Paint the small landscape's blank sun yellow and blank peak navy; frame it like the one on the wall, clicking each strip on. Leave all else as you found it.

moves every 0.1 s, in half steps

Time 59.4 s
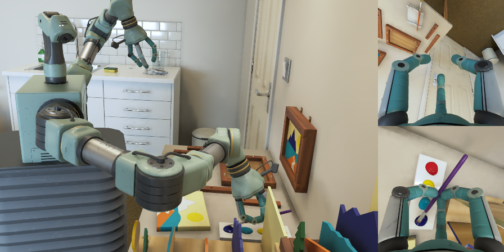C518 R558632454548587486472500404004t500485632i507504631m494504632e490580404 L460550600536591517416524548047t500532647i527484646m473484646e403525643

R500446527
R496460554
R476476575
R449484582
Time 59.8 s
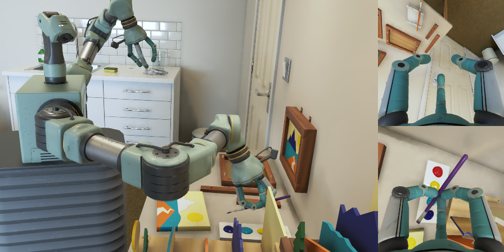C518 R558624460548587486472500404004t500485632i507504631m494504632e493576409 L460550600536591517416524548047t500532647i527484646m473484646e403524643

R419490576
R399496571
R392504566
R394512564
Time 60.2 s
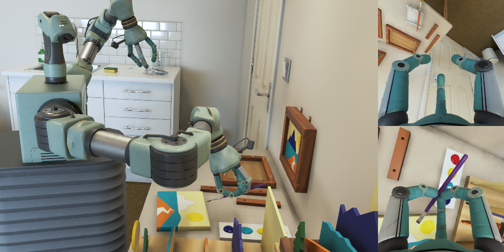C518 R542623475549586486472500404004t500485632i507504631m494504632e497572414 L460550600536591517416524548047t500532647i527484646m473484646e403524643

R408516554
R427516541
R456510524
hold
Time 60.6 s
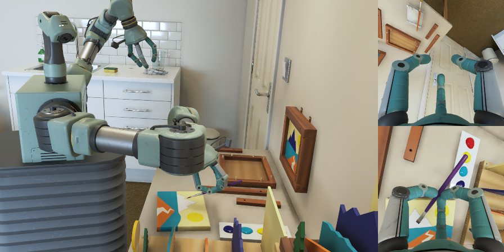C518 R528626483549586486472500404004t500485632i507504631m494504632e500570421 L460550600536591517416524548047t500532647i527484646m473484646e403524643

hold
hold
hold
R499512496
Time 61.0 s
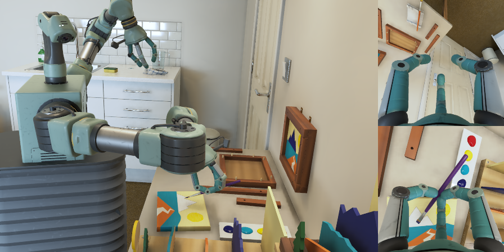C518 R528627483548587486472500404004t500485632i507504631m494504632e501569421 L460550600536591517416524548047t500532647i527484646m473484646e403524643

R501524496
R499530494
R500522498
R492512508
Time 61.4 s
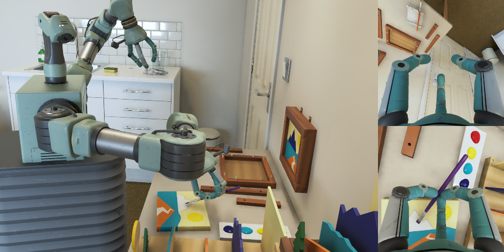C518 R528632482548587486472500404004t500485632i507504631m494504632e500573421 L460550600536591517416524548047t500532647i527484646m473484646e403525643

R486502518
R480498527
R481498525
R499498513
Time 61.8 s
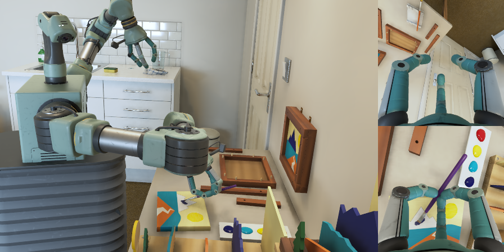C518 R525632487548586486472500404004t500485632i507504631m494504632e502572425 L460550600536591517416524548047t500532647i527484646m473484646e403525643

R521498493
R538498479
R539498474
R518496479
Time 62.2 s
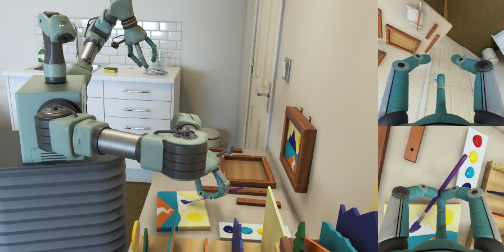C518 R530632484548587486472500404004t500485632i507504631m494504632e501574423 L460550600536591517416524548047t500532647i527484646m473484646e403525643

R491498486
R471496488
R466498487
R472496478
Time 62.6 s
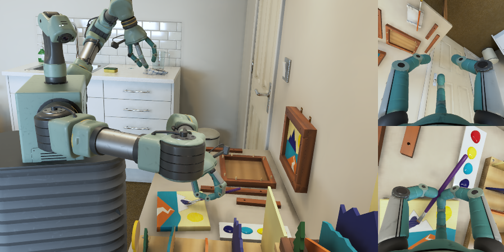C518 R528632482548587486472500404004t500485632i507504631m494504632e500573420 L460550600536591517416524548047t500532647i527484646m473484646e403525643

R482498467
R488498458
R493498461
R493498487
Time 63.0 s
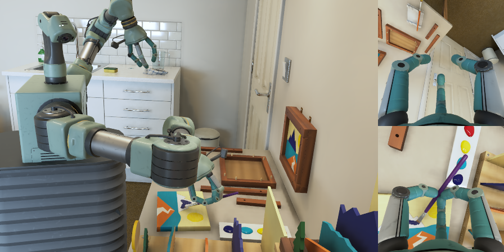C518 R525632475548587486472500404004t500485632i507504631m494504632e497574414 L460550600536591517416524548047t500532647i527484646m473484646e403525643

R494498518
R496498544
R497498550
R496496552
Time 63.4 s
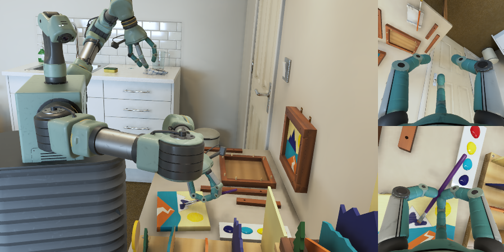C518 R525632482548587486472500404004t500485632i507504631m494504632e500573419 L460550600536591517416524548047t500532647i527484646m473484646e403525643

R494496546
R495496532
R497498515
hold
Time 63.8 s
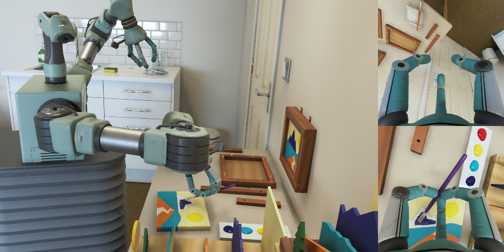C518 R524632487548586486472500404004t500485632i507504631m494504632e503571426 L460550600536591517416524548047t500532647i527484646m473484646e403524643

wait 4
R498498499
hold
hold
R496498507
R492496518
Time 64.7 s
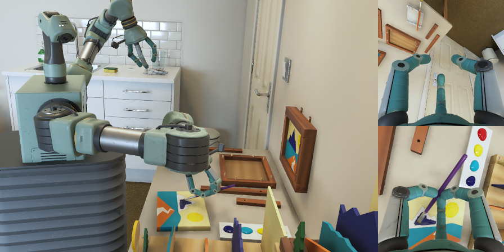C518 R524632487548587486472500404004t500485632i507504631m494504632e503572426 L460550600536591517416524548047t500532647i527484646m473484646e403525643

R490496529
R491496531
R491496531
R494496526
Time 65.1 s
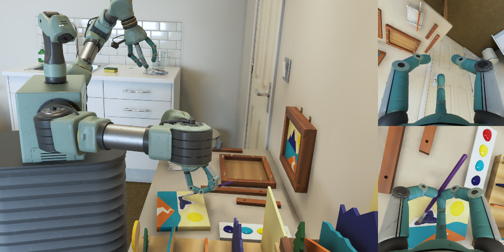C518 R523632493548587486472500404004t500485632i507504631m494504632e505570432 L460550600536591517416524548047t500532647i527484646m473484646e403525643

R503496512
R513498495
R523498482
R522498479
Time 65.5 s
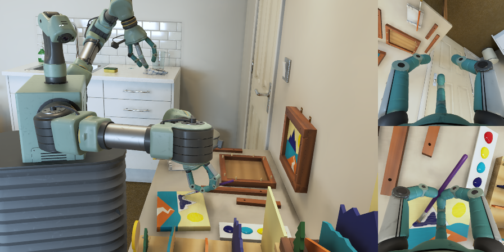C518 R525632493548587486472500404004t500485632i507504631m494504632e505570433 L460550600536591517416524548047t500532647i527484646m473484646e403524643

R506498480
R488498484
R488498482
R501496479
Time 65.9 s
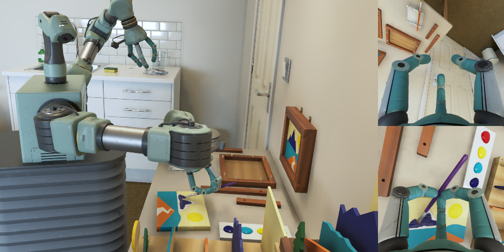C518 R525632491548587486472500404004t500485632i507504631m494504632e504571430 L460550600536591517416524548047t500532647i527484646m473484646e403524643

R519496477
R528498481
R531498483
R531498485
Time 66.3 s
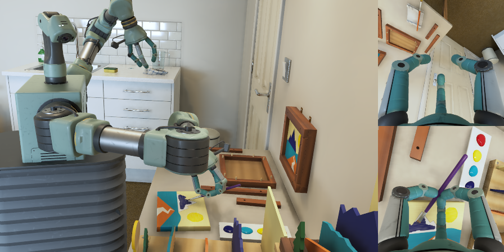C518 R529632487548587486472500404004t500485632i507504631m494504632e503572426 L460550600536591517416524548047t500532647i527484646m473484646e403525643

R531498485
R529498485
R520498489
R507496494
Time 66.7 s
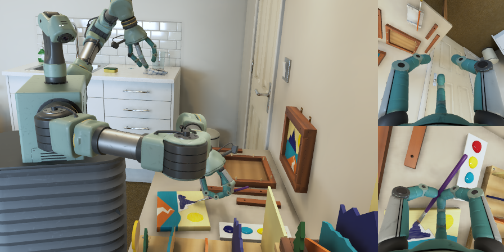C518 R535632485548587486472500404004t500485632i507504631m494504632e502574423 L460550600536591517416524548047t500532647i527484646m473484646e403525643

R488498491
R473496482
R466498475
R463496474
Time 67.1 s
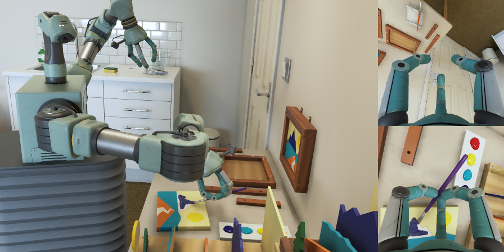C518 R532632482548587486472500404004t500485632i507504631m494504632e500574420 L460550600536591517416524548047t500532647i527484646m473484646e403525643

R469498474
R478498474
R482498477
R487498480
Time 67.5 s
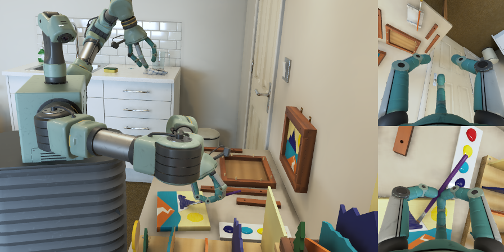C518 R527632478548587486472500404004t500485632i507504631m494504632e498573416 L460550600536591517416524548047t500532647i527484646m473484646e403525643

R503498487
R517498494
R508498492
R486498485
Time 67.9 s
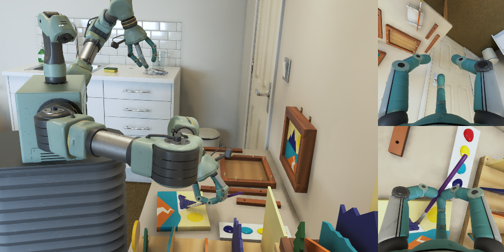C518 R529632476548587486472500404004t500485632i507504631m494504632e497574415 L460550600536591517416524548047t500532647i527484646m473484646e403525643

R467496475
R463496474
R473496480
R486498493
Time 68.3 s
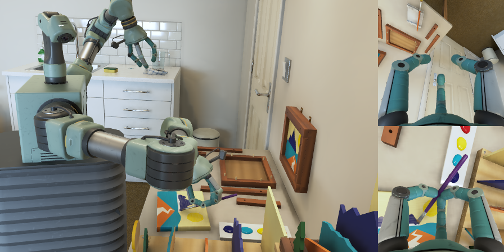C518 R524632472548587486472500404004t500485632i507504631m494504632e494573410 L460550600536591517416524548047t500532647i527484646m473484646e403524643

R496498511
R498498527
R496498536
R495496540
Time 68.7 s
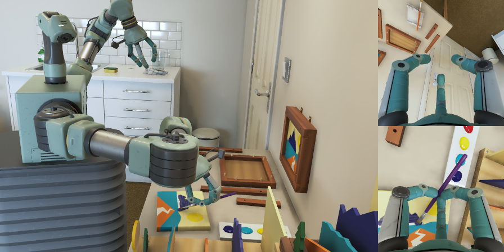C518 R523632475548587486472500404004t500485632i507504631m494504632e497573414 L460550600536591517416524548047t500532647i527484646m473484646e403525643

R494496538
R494498538
R494498538
R495498540
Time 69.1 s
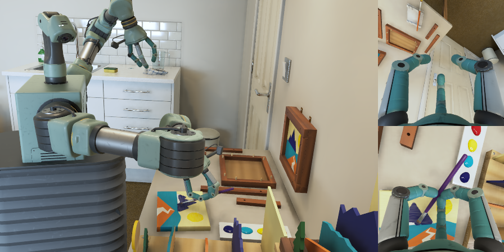C518 R523632482548587486472500404004t500485632i507504631m494504632e501571421 L460550600536591517416524548047t500532647i527484646m473484646e403524643

R495496540
R494498538
R494498538
R494498538
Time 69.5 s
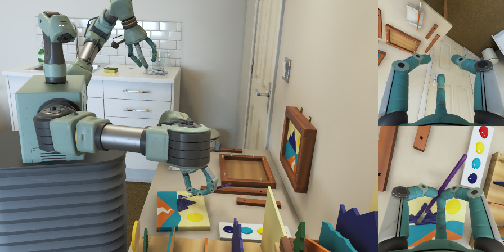C518 R522632489548587486472500404004t500485632i507504631m494504632e504570429 L460550600536591517416524548047t500532647i527484646m473484646e403524643

R494498538
R494498534
R495498524
R496496511502500500500
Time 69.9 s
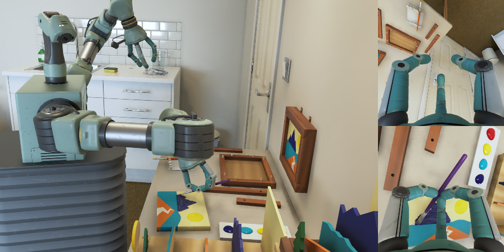C518 R521632495548587486472500404004t500485632i507504631m494504632e506568436 L460550600536591517416524548047t500532647i527484646m473484646e403524643

R499496502
hold
hold
R498478499e499496496
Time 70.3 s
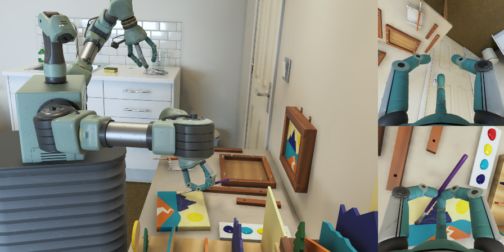C518 R521632496548587486472500404004t500485632i507504631m494504632e506568436 L460550600536591517416524548047t500532647i527484646m473484646e403524643

R497458505500500502500
R490446529503494505500
R481452560505488513500
R470468591508480519500
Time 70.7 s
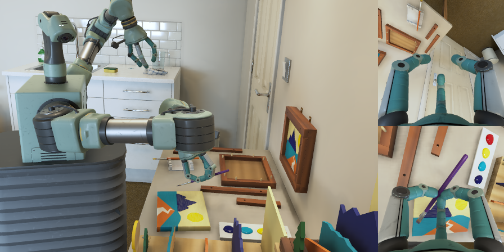C518 R520625500546588489475501403004t500485632i507504631m494504632e506564439 L460550600536591517416524548047t500532647i527484646m473484646e403524643

R464484611509476522500
R462498620510474524500
R462504622510474526500
R462508620510476526500
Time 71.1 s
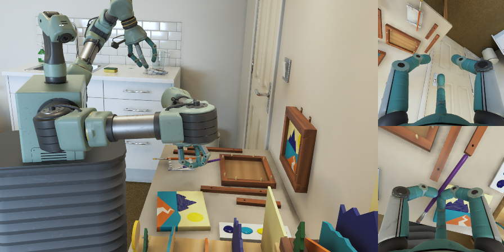C518 R513624521533594499489503401004t500485632i507504631m494504632e509565453 L460550600536591517416524548047t500532647i527484646m473484646e403524643

R462514620508476527500e508548588
R464520617508476525500e503556594
R464526617506474525500e498562597
R465530615506476525500
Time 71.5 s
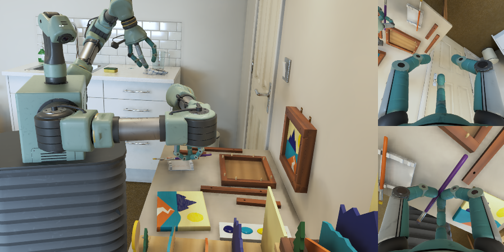C518 R507627540519598506501506400004t500485632i507504631m494504632e510573470 L460550600536591517416524548047t500532647i527484646m473484646e403524643

R465534613504476526500
R469530597505480521500
R474524576504484518500
R485514542502490510500
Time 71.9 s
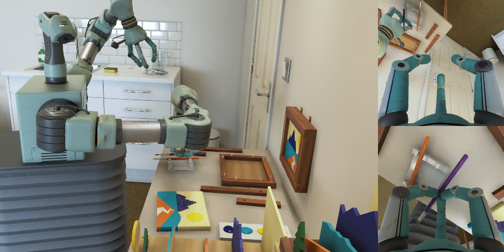C518 R501632559503599510514509401004t500485632i507504631m494504632e507582485 L460550600536591517416524548047t500532647i527484646m473484646e403524642

hold
hold
hold
R498496499
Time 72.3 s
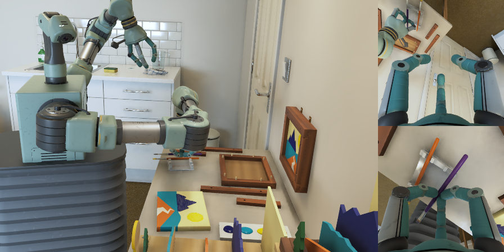C518 R500634563499599510517510402004t500485632i507504631m494504632e506583487 L460550600536591517416524548047t500532647i527484646m473484646e403524642

R498500499
R496518501501500498500
R496538499503500495500
R496544499
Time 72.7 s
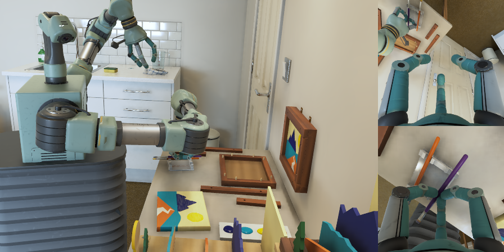C518 R500638564501599511517511402004t500485632i507504631m494504632e506585488 L460550600536591517416524548047t500532647i527484646m473484646e403524642

R497534497
R500524498
R497518497
R500512498
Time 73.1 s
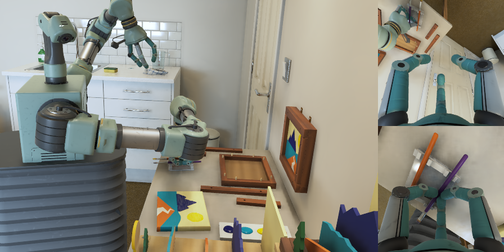C518 R499643564501599511517511402004t500485632i507504631m494504632e506590487 L460550600536591517416524548047t500532647i527484646m473484646e403524642

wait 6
R499496496
hold
hold
Rt500503498i498498498m502498497
Rt500498500i504502500m495502500
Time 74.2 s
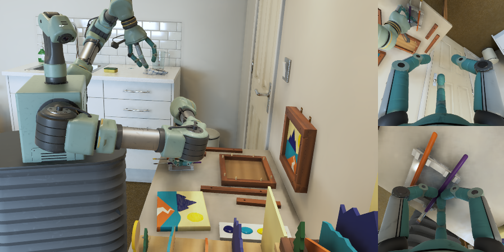C518 R500643563501599511517511402004t500485632i507504631m494504632e505591487 L460550600536591517416524548047t500532647i527484646m473484646e403524642

Rt500493500i511506501m488506501
Rt500492501i514507502m486507502
Rm489506501
Rt500497500
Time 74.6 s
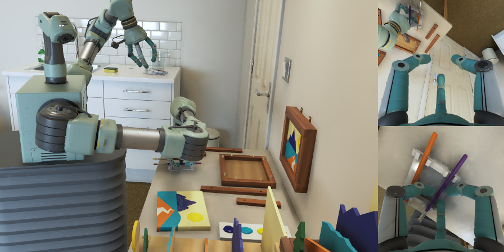C518 R500643563501599511517511402028t500477633i519511633m482511633e505591487 L460550600536591517416524548047t500532647i527484646m473484646e403524642

hold
hold
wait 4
R497486497
R497472495
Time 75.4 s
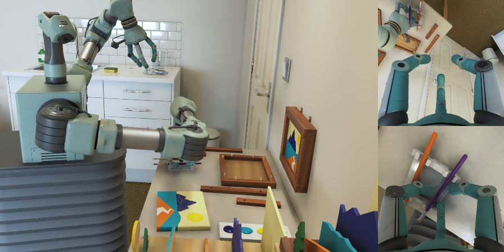C518 R500643563501599511517511402032t500476632i521512633m479512633e506590487 L460550600536591517416524548047t500532647i527484646m473484646e403524642

R497456495
R498450492
R498448492
R498452492
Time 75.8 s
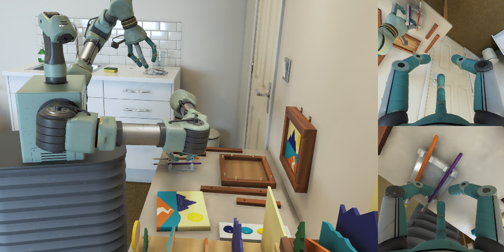C518 R499636563502599511517511402032t500476632i521512633m479512633e507584486 L460550600536591517416524548047t500532647i527484646m473484646e403524642

R499466494
hold
hold
hold
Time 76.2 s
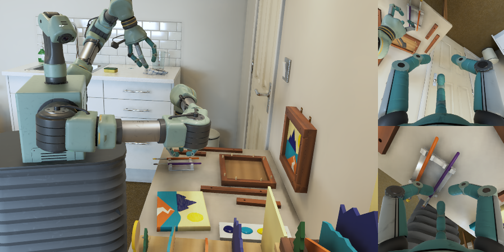C518 R500632562501599511517511402032t500476632i521512633m479512633e507581486 L460550600536591517416524548047t500532647i527484646m473484646e403524642

hold
Rt500493506i506504506m494503506
Rt500479513i521512514m479512514
Rt500456515i534520515m466520515
Rt500454508i539522508m461523508
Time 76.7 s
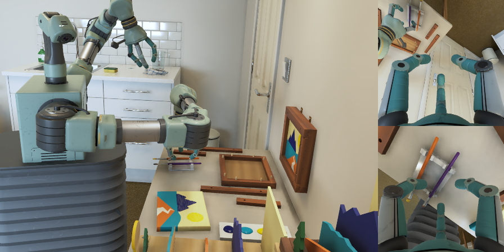C518 R500632562501599511517511402077t500453646i540523647m460523646e507581486 L460550600536591517416524548047t500532647i527484646m473484646e403524642

Ri527516501
Rt500483497i517510497m482510497
Rm492505498
hold
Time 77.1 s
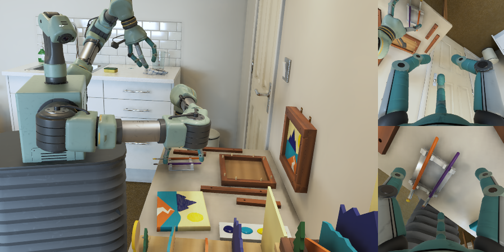C518 R499632562501599511517511402142t500419647i569540647m431540647e507581486 L460550600536591517416524548047t500532647i527484646m473484646e403524642

Rt500499500
Ri501501500
hold
B502505500
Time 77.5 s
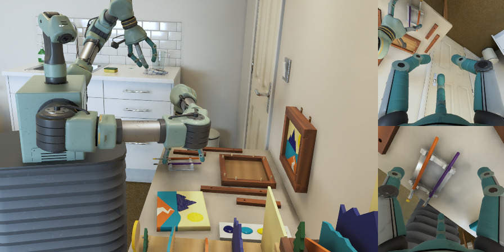C518 R499632562501599511517511402142t500418647i571541647m429541647e507581486 L460550600536591517416524548047t500532647i527484646m473484646e403524642

B504515500
B508526500
B511536500
B514546500
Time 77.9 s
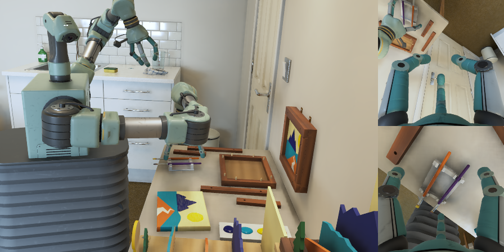C518 R500632573501599512517511402142t500418647i571541647m429541647e507581496 L461550611536591518416524548047t500532647i527484646m473484646e404525652

B516553500
B518558500
B518562500
B519564500
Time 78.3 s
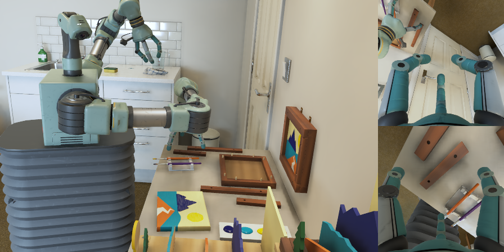C518 R502632599501599511517511402142t500418647i571541647m429541647e509581520 L463550637536592517416524548047t500532647i527484646m473484646e405525676

B519563500
B519560500
B517556500
B515550500
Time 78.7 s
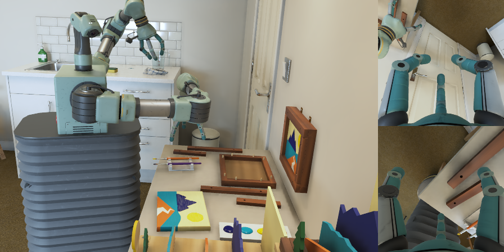C518 R503632625501599511517511402142t500418647i571541647m429541647e510581545 L464551663536592517416524548047t500532647i527484646m473484646e406524702

B512542500
B510533500
B507522500
B504511500
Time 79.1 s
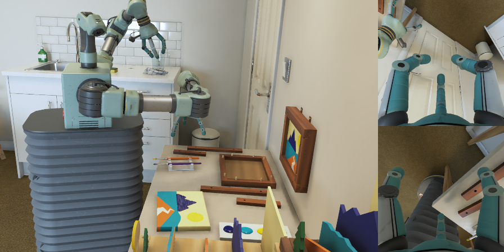C518 R504632638502599511517511402142t500418647i571541647m429541647e511581560 L464550676537592517416525548047t500532647i527484646m473484646e407524717

hold
hold
hold
hold
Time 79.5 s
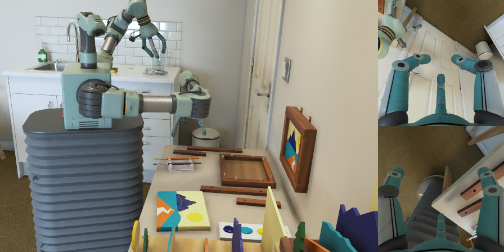C518 R504631637501599512517511402142t500418647i571541647m429541647e511581561 L465550675536591518416524548047t500532647i527484646m473484646e408524718

hold
hold
hold
hold
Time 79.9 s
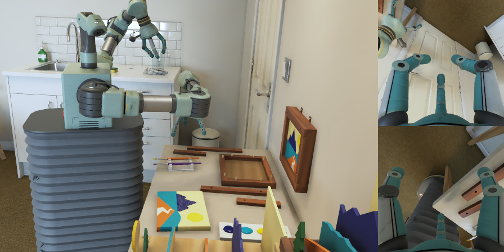C518 R504632638501599511517511402142t500418647i571541647m429541647e511581561 L465550676536592517416525548047t500532647i527484646m473484646e407524718

hold
hold
hold
R507494484503510497500t500502500i499499500m501499500
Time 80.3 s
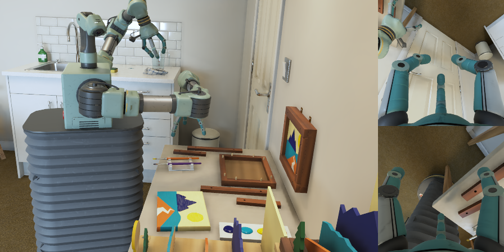C518 R504632638501599511517511402142t500418647i571541647m429541647e511581561 L465550676536591517416524548047t500532647i527484646m473484646e407524718

R515490468507520496500t500510500i491495500m509495500
R525486449511530493500t500512500i490494500m510494500
R529486440515536492500t500511500i491495500m509494500
R532484435515540492500t500507499i491495499m509495499
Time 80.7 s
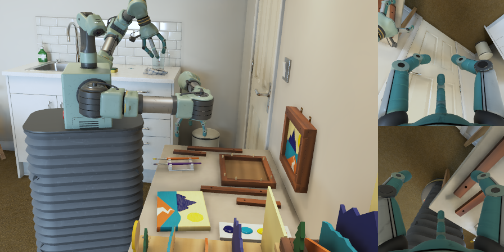C518 R509630629508598517499517402122t500432647i560535647m440534647e513580552 L465550675536591517416524548047t500532647i527484646m473484646e407524718

R532486435517542492500t500506500i491495500m509495500
R532484435517542492500t500505500i491495500m510495500
R532486435517542492500t500506500i490494500m510494500
R534486433515542494500t500507500i491494500m510494500
